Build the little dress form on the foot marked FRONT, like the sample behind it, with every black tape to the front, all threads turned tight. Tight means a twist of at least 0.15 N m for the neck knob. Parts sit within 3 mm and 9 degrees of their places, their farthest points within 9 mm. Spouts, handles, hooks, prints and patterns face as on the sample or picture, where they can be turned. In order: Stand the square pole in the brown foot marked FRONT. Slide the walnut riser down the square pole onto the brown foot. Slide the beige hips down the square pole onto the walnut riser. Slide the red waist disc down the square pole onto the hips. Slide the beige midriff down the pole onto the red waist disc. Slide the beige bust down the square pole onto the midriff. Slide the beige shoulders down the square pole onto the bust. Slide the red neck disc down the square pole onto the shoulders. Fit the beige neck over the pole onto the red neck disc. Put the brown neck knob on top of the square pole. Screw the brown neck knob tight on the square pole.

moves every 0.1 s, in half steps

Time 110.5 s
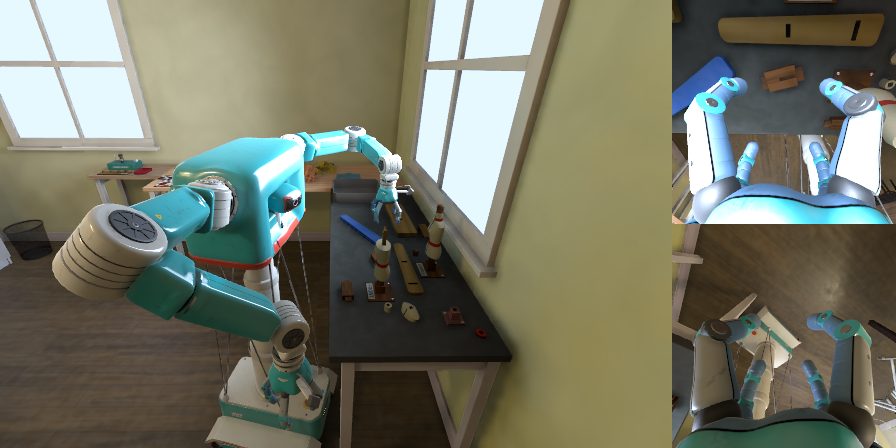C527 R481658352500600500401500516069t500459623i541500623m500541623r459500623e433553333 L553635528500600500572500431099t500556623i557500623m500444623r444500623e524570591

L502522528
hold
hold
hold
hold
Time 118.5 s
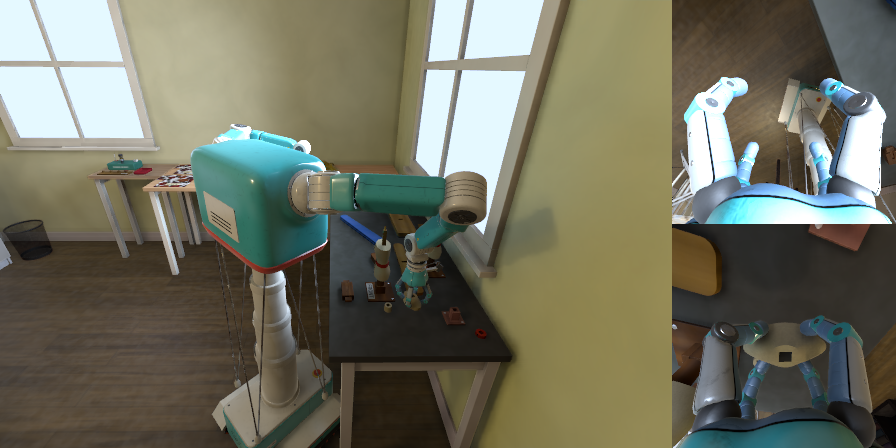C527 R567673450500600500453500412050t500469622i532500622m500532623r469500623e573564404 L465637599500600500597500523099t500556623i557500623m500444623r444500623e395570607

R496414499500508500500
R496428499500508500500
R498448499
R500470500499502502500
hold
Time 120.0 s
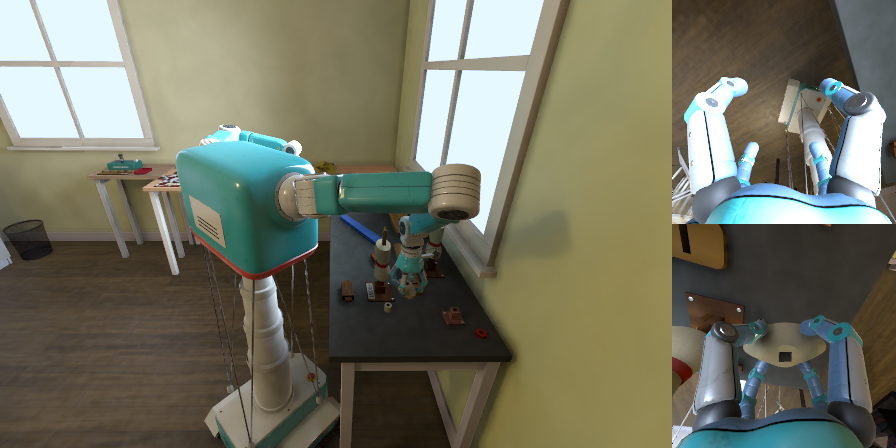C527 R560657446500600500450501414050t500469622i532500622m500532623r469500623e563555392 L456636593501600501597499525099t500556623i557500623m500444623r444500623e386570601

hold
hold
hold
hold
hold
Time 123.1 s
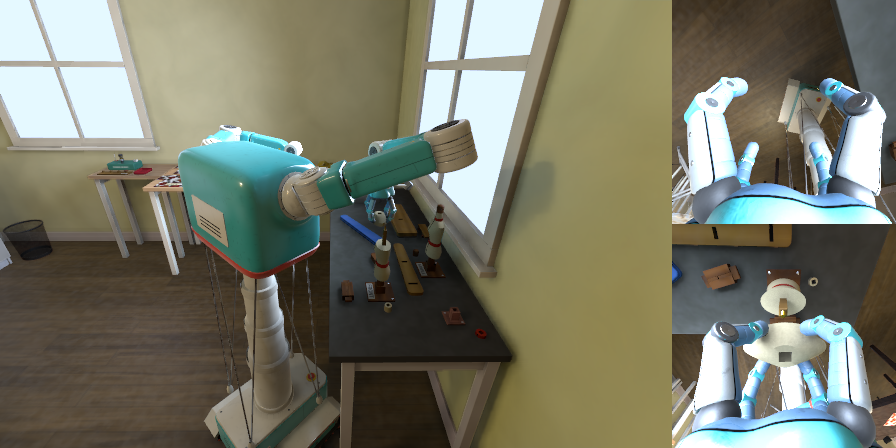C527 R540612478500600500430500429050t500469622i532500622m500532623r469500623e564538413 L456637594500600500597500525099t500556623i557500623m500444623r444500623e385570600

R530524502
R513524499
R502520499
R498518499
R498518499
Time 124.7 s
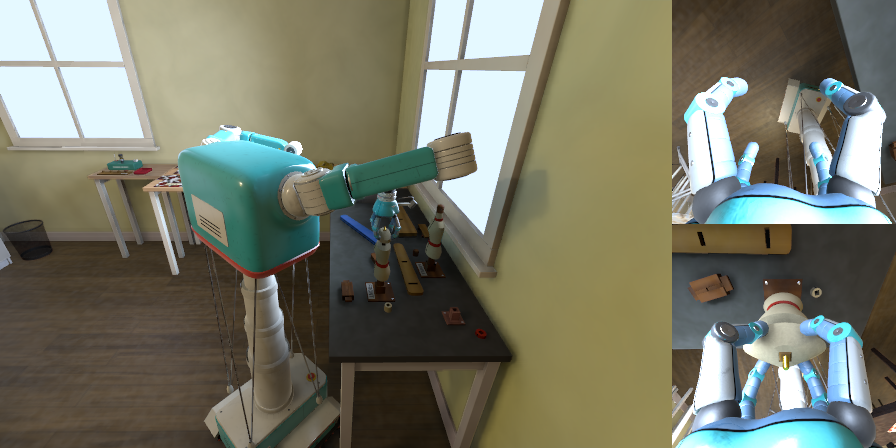C527 R545628479501600498430499429050t500469622i532500622m500532623r469500623e567544418 L456637594500600500597500525099t500556623i557500623m500444623r444500623e385570600

R501540498
R499530498
R499520498
R498510499
hold
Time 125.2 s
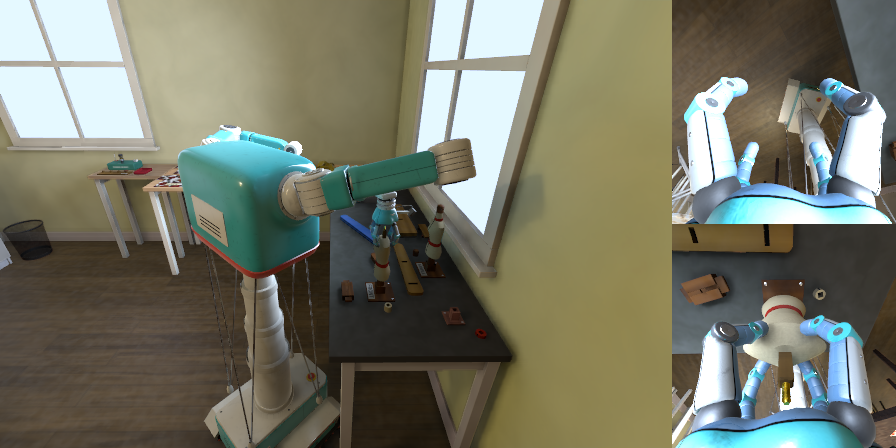C527 R544634479500600499430499429050t500469622i532500622m500532623r469500623e569548420 L456637594500600500597500525099t500556623i557500623m500444623r444500623e385570600

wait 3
R501502498t500508497i488500496m500487496r513500496
R501500498t500499500i499500500m500499500r501500500
Rt500498500i501500500m500501500r499500500
Rt500498500i502500500m500503500r497500500
Rt500497500i503500500m500504500r496500500
Rt500493500i507500500m500508500r492500500
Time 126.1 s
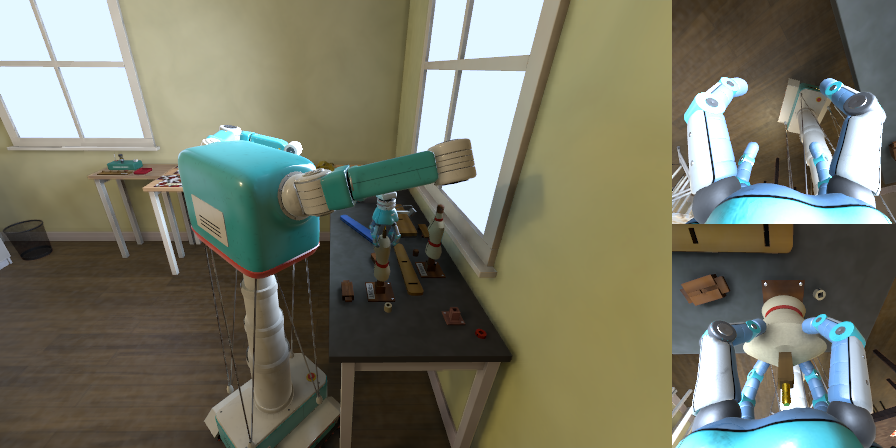C527 R545634479500600499430499429056t500466623i535500623m500535623r466500623e569548420 L456637594500600500597500525099t500556623i557500623m500444623r444500623e385570600

Rt500492500i509500500r492500500
Rt500495500i506500500r494500500
Rr497500500
hold
R499492498t500504500i496500500m500496500r504500500
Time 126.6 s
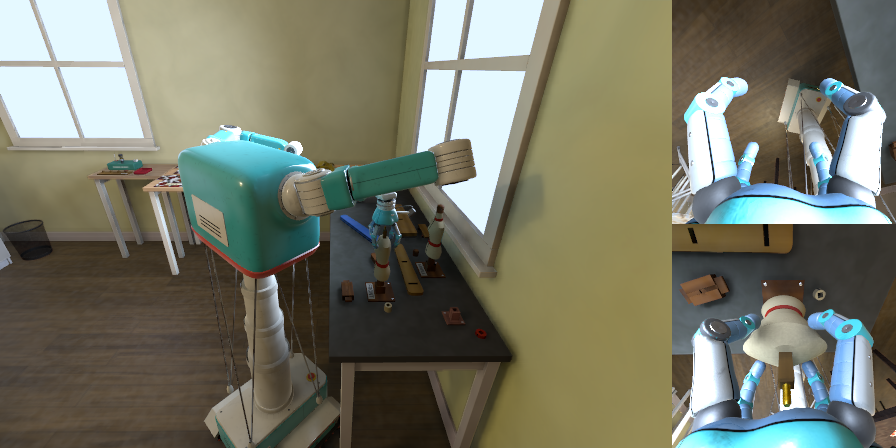C527 R544635479500600499430499429069t500459623i542500623m500541623r458500623e569548420 L456637594500600500597500525099t500556623i557500623m500444623r444500623e385570600

R499468498t500511500i488500500m500488500r512500500
R498438499t500511500
R498412499t500502500i497500500m500497500r503500500e482456476
R500402492500498500500t500507498i489500497m500489497r511500497
R514420465499490502500t500500501i499500500m500499500r501500500
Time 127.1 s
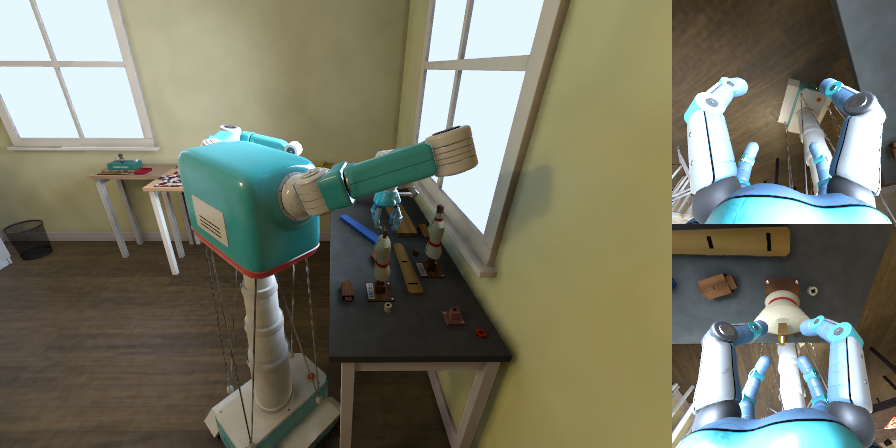C527 R545618478501600499430500429050t500468622i532500622m500531623r468500623e565540414 L456637594500600500597500525099t500556623i557500623m500444623r444500623e385570600

R529446434499482502500t500507499i490500498m500489498r511500498
R539470413499476502500t500500501i501500501m500501501r499500501
R542484406498474499500t500504499i494500499m500493499r507500499
R543492402498472499500t500498501i503500502m500504502r496500502
R545494403499472502500r497500501
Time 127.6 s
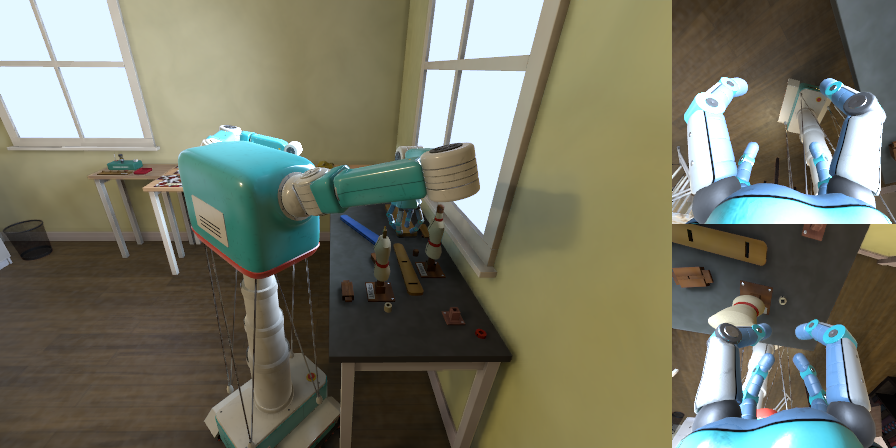C527 R556610454500600499449499414040t500472623i527500622m500526623r474500623e556543386 L456637594500600500597500525099t500556623i557500623m500444623r444500623e385570600

R550502406499470502500m500505501
R554512412500468500500
R559528423498468499500
R564542435500466500500
R570558453500466500500
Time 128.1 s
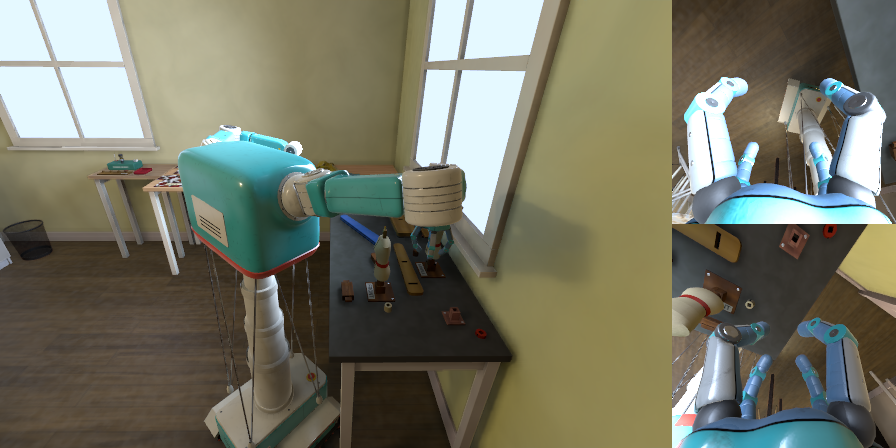C527 R570616435500600500473500404045t500471623i529500623m500529623r471500623e544548370 L456637594500600500597500525099t500556623i557500623m500444623r444500623e385570600

R570570468500468500500
R565576483498470499500
R565580490500472500500
R564582493500472500500
R562580493500472500500e547512553
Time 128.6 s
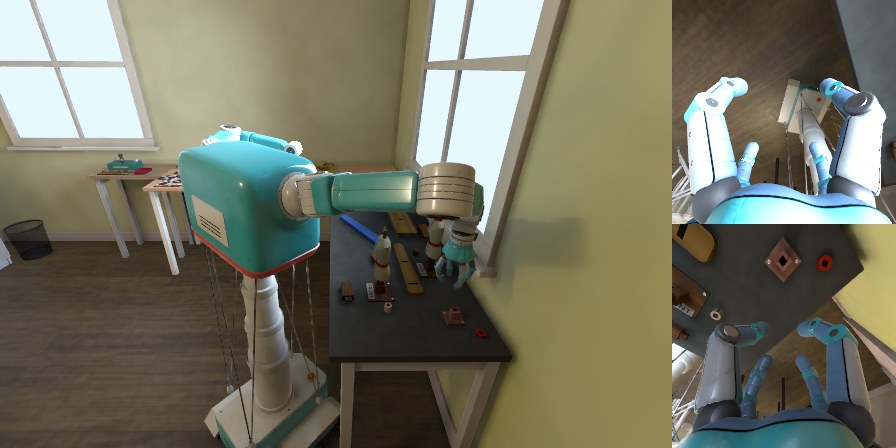C527 R590639430500600499502499400045t500471623i529500623m500529623r471500623e552550378 L456637594500600500597500525099t500556623i557500623m500444623r444500623e385570600

R562580493500472500500e547514559
R564578495502472499500e547524561
R562580493502472499500e543534560
R562580493500472500500
R562580493500472500500
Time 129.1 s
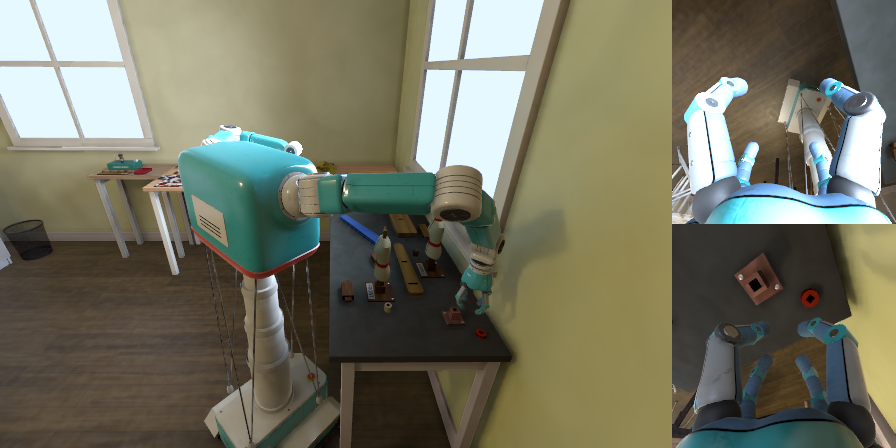C527 R606659428500600499525500403045t500471623i529500623m500529623r471500623e564557394 L456637594500600500597500525099t500556623i557500623m500444623r444500623e385570600

R560576494502474499500
R550564493502478499500
R537546496501484498500
R520524497500490500500
hold
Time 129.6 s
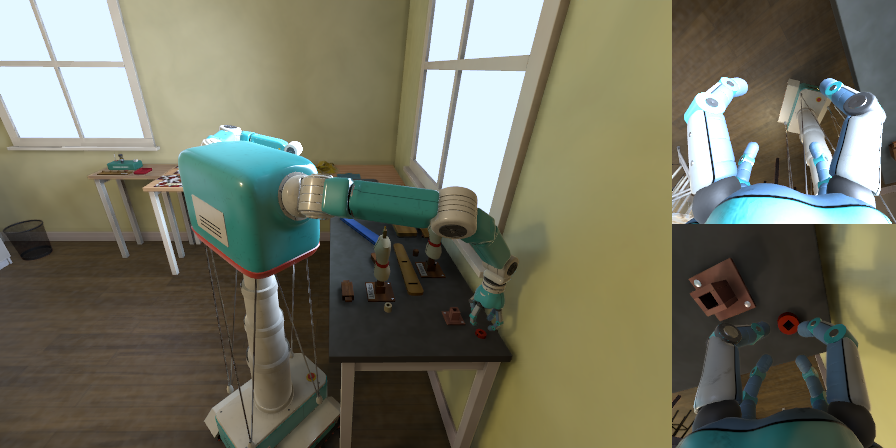C527 R617675427500600500542500409045t500471623i529500623m500529623r471500623e569572404 L456637594500600500597500525099t500556623i557500623m500444623r444500623e385570600

hold
hold
hold
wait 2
R507522498
R511546497
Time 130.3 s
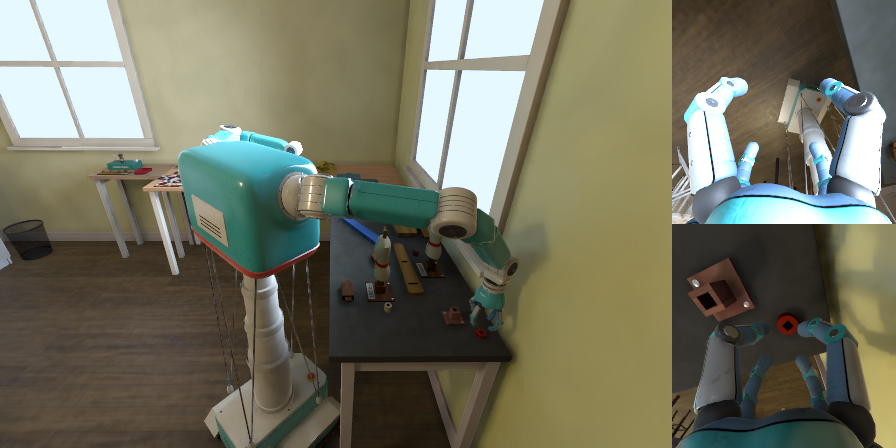C527 R618675427500600500542500409045t500471623i529500623m500529623r471500623e569574405 L456637594500600500597500525099t500556623i557500623m500444623r444500623e385570600

R509556498
R502548499
R498528499
R498508499501500498500
hold
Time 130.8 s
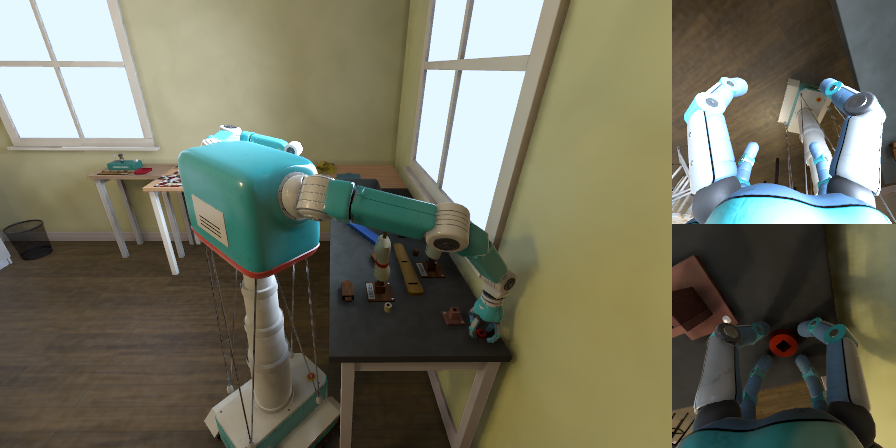C527 R619687426500600500542500409045t500471623i529500623m500529623r471500623e569584409 L456637594500600500597500525099t500556623i557500623m500444623r444500623e385570600

hold
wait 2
Rt500504500i495500500m500496500r504500500
Rt500505500i494500500m500495500r505500500
Rt500505500m500495500
Rt500505500i494500500m500495500r505500500
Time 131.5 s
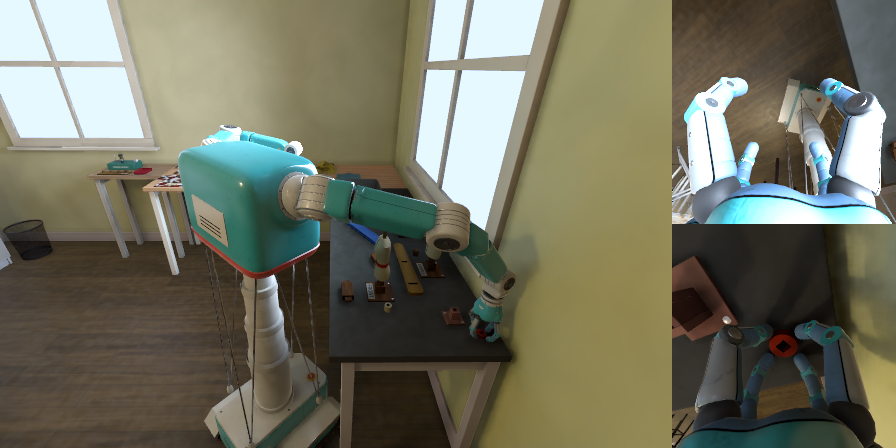C527 R619687426500600500542500409037t500475623i524500623m500526623r475500623e569583409 L456637594500600500597500525099t500556623i557500623m500444623r444500623e385570600

Rt500505500i494500500m500495500r505500500
Rt500505500i494500500m500495500r505500500
Rt500505500i494500500m500495500r505500500
Rt500501499i497500499m500498499r501500499
Rt500507496i488500494m500489495r510500495
